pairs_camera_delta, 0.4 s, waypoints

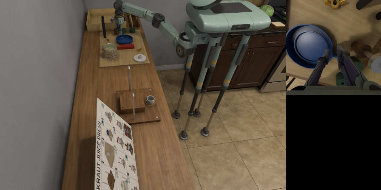R -210 -587 1756, -1 70 71, -51 -62 60, 21. Base. Camera 907, 1 -70 -71

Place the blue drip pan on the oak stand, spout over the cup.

position x=+0 y=+20 z=+17 rotation rx=+0.3 ry=-0.2 rz=+0.3 | base forward=+0 left=+0 turn_left=+0.0
